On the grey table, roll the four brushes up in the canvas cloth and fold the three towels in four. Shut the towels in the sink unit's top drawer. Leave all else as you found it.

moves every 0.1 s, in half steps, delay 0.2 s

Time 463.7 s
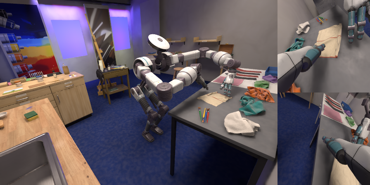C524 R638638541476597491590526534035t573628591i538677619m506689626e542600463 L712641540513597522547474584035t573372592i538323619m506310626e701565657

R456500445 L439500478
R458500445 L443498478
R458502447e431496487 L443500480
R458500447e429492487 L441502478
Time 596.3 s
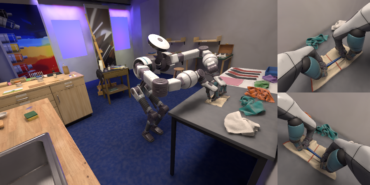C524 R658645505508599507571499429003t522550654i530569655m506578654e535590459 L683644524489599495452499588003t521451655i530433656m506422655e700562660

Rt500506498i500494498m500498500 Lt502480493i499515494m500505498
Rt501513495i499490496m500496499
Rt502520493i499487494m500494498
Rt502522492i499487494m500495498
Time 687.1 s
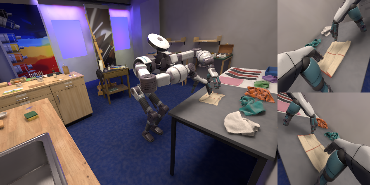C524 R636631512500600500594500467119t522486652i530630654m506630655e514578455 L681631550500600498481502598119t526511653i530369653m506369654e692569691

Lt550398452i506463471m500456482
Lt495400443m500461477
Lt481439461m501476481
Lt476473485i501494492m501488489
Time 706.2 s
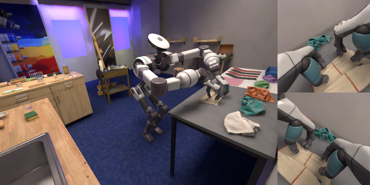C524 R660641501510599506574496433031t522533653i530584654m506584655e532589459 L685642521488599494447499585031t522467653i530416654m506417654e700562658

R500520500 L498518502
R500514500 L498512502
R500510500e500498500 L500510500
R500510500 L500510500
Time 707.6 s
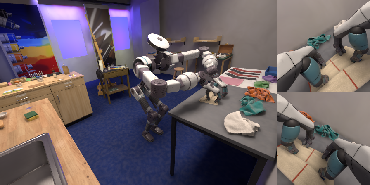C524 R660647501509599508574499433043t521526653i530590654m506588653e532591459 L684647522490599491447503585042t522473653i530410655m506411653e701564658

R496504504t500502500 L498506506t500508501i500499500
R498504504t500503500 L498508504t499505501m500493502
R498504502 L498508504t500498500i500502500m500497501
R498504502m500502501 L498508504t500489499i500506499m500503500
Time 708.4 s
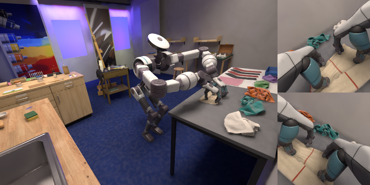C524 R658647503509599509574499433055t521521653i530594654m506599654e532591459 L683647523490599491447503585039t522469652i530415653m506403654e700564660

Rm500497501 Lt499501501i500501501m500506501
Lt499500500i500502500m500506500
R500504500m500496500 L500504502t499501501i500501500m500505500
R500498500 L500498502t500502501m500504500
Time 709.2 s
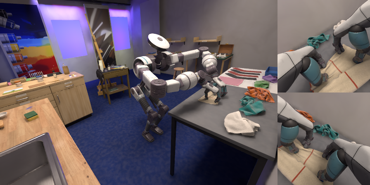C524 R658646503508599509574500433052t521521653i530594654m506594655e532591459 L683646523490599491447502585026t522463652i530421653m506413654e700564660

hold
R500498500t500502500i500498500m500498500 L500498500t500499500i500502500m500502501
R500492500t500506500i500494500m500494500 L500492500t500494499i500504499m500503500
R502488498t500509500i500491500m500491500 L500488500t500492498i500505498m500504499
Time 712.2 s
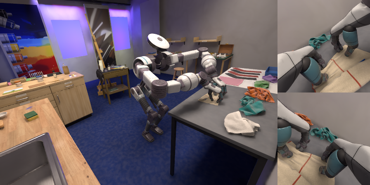C524 R664647498514599502574491433022t521537653i530579654m506579654e534592460 L684647524494599489448506585021t521463653i530422655m506421654e700566662

Ri500496500m500496500 Lt500493500i500506500m500505500
Rt500505500i500496500m500496500 Lt500493499i500506499m500505500
Rt500506499i500496500m500496500 Lt500492499i500507500m500505500
Rt500506499i500496500m500496500 Lt500491499i500506500m500505500
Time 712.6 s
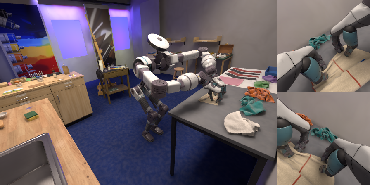C524 R664647499514599503574491433015t521540654i530575654m506575654e534593460 L684647524494599489447506585013t521461654i530429655m506427654e700566662

Rt500506499i500496500m500496500 Li500506500m500505500
Rt500504500i500496500m500496500 Lt500497499i500506499m500505500
Rt500504500i500495500m500496500 Lm500505500
Rt500504500i500495500m500495500 Lm500505500
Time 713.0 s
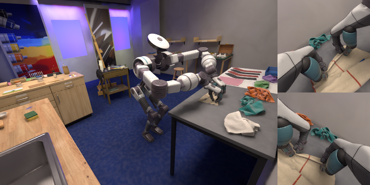C524 R664647498514599502574491433004t522545653i530570654m506570654e534593460 L684647524494599489447506585002t522457654i530436655m506433655e700566662

Rt500505500i500495500m500495500 Lt500492498i500504499m500501499
Rt500506500i500495500m500495500 Lt501485496i500507497m500502498
Rt500504499i500495499m500495500 Lt502480494i499511496m500503498
Rt500508497i500494498m500498499 Lt502480493m500503498
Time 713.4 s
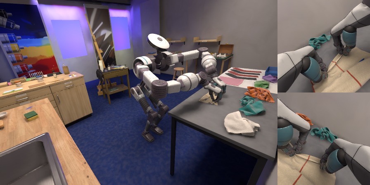C524 R664647498514599502574491433000t522548654i530565655m506563655e534593460 L685647524494599489448507585000t522456654i530439654m506437654e700566662

Rt501515495i499490496m500496498 Li499511496
Rt502521493i499487495m500495497 Lt502481494i500512495
hold
hold
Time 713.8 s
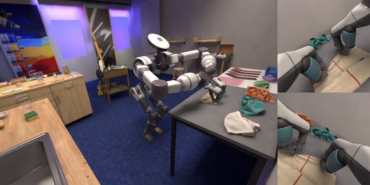C524 R664647498514599502574491433000t521549654i530563655m506561654e534593460 L684647524494599489448506585000t521454653i529438655m506440652e700566662

hold
L502508498
hold
L504508496
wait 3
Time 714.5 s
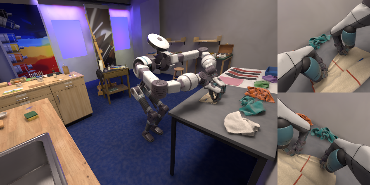C524 R664647499515599502574491433000t521550653i531561654m505561654e534593460 L685647524494599489447506585000t521455653i531439654m506440652e700566662

hold
L504508496
hold
hold
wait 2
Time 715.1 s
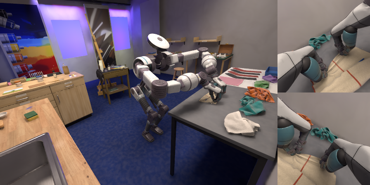C524 R664647499515599502574491433000t521550653i531561654m505561654e534593460 L685647523494599489448506585000t521455653i531440654m506440652e700566662

hold
R500502498 L504502498
R500496498 L504498498
R500490498 L502492498
R498484500 L500486500t502484495i499509496
R498484502e504484500 L498484500t502489497i499506498m500498501
R498486502 L500486500t501491498i499505499
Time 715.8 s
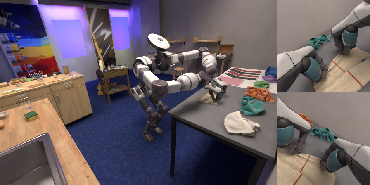C524 R664646498514599502574491433000t521551653i531561654m505561654e533592459 L685646523494599489447506585000t521455653i531440654m506440652e700566662

R500492500 L500492500m500498501
Le498488498
L500500500t502491498
hold
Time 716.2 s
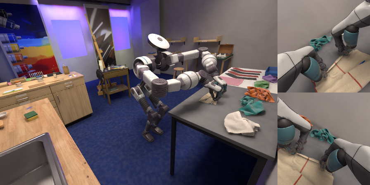C524 R664644499514599502574491433000t520551653i531561654m505561654e533590459 L685643523494599489447507585000t520454653i530438655m506438653e700565662

Lt502491497m500501500
hold
R498496502 L498498500
R494486504498500498500 L496490502498500498500
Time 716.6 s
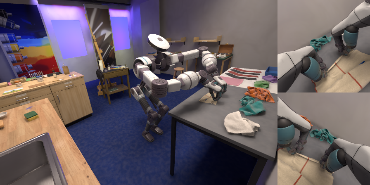C524 R664644499514599502574491433000t520551653i531561654m505561654e534590459 L685643523494599489447507585000t520454653i530438655m506438653e700564662

R491476507496500498500 L494482506496500498500
R489474511496500498500 L493480508496500498500
R489476513496500498500 L495482510496500498500
R489478513496502498500e500482500 L493484510496500498500
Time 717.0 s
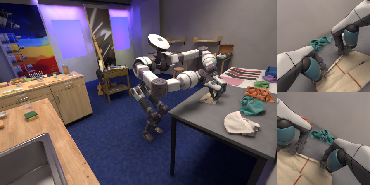C524 R663641499515599501574489433000t520551653i531561655m505561654e533589459 L685642523495599487448508585000t520454653i530438655m506438653e700564663

R487480515496500498500 L491484509496500498500
R487480517496500498500 L491484509498500496500
R485484517496500498500 L489486511498500496500
R485482519496500498500 L489486513496500498500
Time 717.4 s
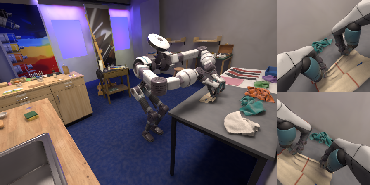C524 R661636502517598498573486433000t520551653i531561655m505561654e532586459 L683638525497599484448511584000t520454653i530438655m506438653e699564667

R483486519496500498500 L489488515496500498500
R482488521496500498500 L487490515
R482492521496500498500 L487490515498502498500
R482494521498500498500e500492500 L487492515496500498500
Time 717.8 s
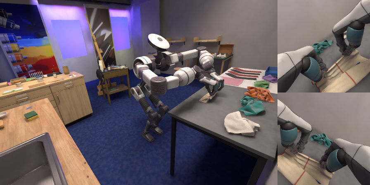C524 R657632506520598495573482434000t520551653i531561655m505561654e532585458 L681635528499598482448514584000t520454653i530438655m506438653e698564670

R482496523498500498500 L485494517496500498500
R480496521496500498500 L485496517496500498500
R480500521 L485498517
R482502521 L487500517
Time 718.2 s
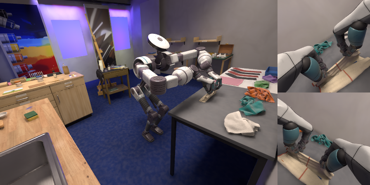C524 R653631510522597493572479434000t520551653i531561655m505561654e531585458 L678633532501598480449518584000t520454653i530438655m506438653e697566675

R485504519 L485502515502500500500
R487506517502500502500 L487504515
R487508515e498498498 L489506515502500502500
R487508517502500502500 L489508513502500502500
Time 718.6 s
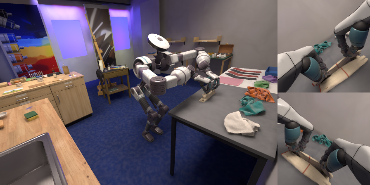C524 R650631514522597492572478434000t520551653i531561655m505561654e531585458 L675633535501598479449518584000t520454653i530438655m506438653e697567677

R487510515502500502500 L489508513504500502500
R489512513504500502500 L489510511
R489514511 L489510511502500502500
R491516511502500502500 L491512511502500502500e498498506
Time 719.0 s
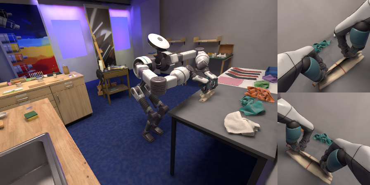C524 R647633517521598493572480434000t520551653i531561655m505561654e532586458 L673634538500598481448516584000t520454653i530438655m506438653e696567679

R491516511 L491514509502500502500
R491518511502500502500 L491516507
R491520509 L493516508502500502500
R494520506502500502500e498508500 L495516508
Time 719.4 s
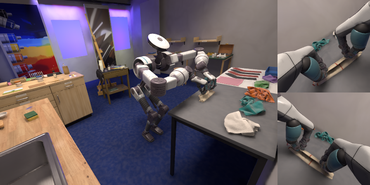C524 R645636520520598495573482434000t520551653i531561655m505561654e532589459 L671637540499598482448515584000t520454653i530438655m506438653e696568680

R496520506502500502500e500504500 L496518506502500502500
R498520504502500502500 L496520504
R498518504 L498516502502500500500
R500510500502500500500 L500508502
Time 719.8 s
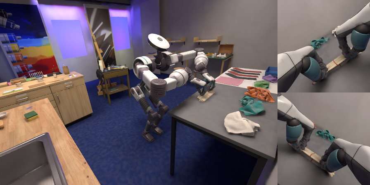C524 R644640522519598496573483433000t520551653i531561655m505561654e532590459 L669640541498599483448513584000t520454653i530438655m506438653e696569680

hold
hold
hold
hold
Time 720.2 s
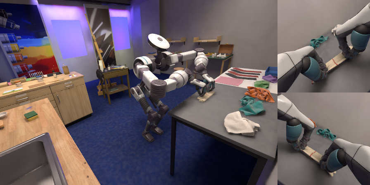C524 R643642522518598497573485433000t520551653i531561655m505561654e531592459 L669642542498599484448512584000t520454653i530438655m506438653e696570680

hold
hold
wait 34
R498502504 L498502502502500502500
R496504506502500502500 L496502504
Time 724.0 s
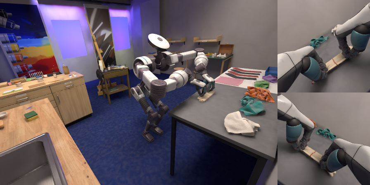C524 R643642522518598497573485433000t520551653i531561655m505561654e531592459 L669642542498599484448512584000t520454653i530438655m506438653e696570680

R493504508 L496502506
R494504506 L496502506502500502500
hold
hold
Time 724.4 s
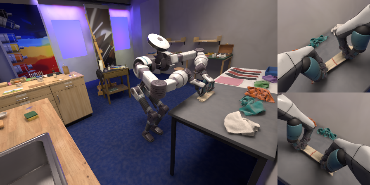C524 R642643523517598498573486433000t520551653i531561655m505561654e532592459 L668643543497599485448511585000t520454653i530438655m506438653e696570680

hold
hold
Rt502514495i499493497m501499499 Lt502494499i499503499m500497502
Rt501488503i501517504m500522505 Lt501515503i500479504m499475506
Rt500456503i500549504m500549505 Lt501545502i500450504m499450505
